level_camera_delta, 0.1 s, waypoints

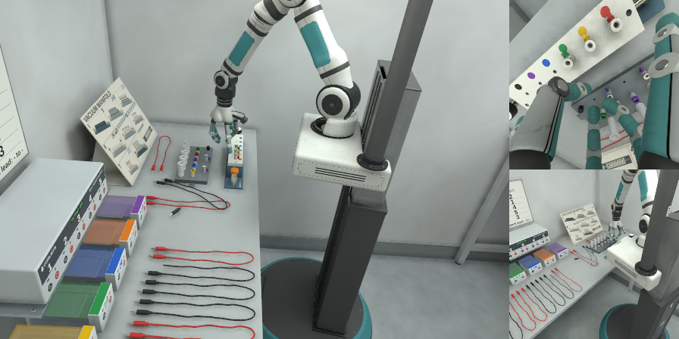R -64 721 1350, -1 100 0, -100 -1 -1, 23, tips 0 -19 146, 103 -34 138, 12 16 146, -12 16 146, -100 -33 138. Base. Camera 843, 5 53 84, 100 -9 0

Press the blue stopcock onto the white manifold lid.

R471510501499500501502t500499500i506498494m500501500r500500500l492497494 B500500500
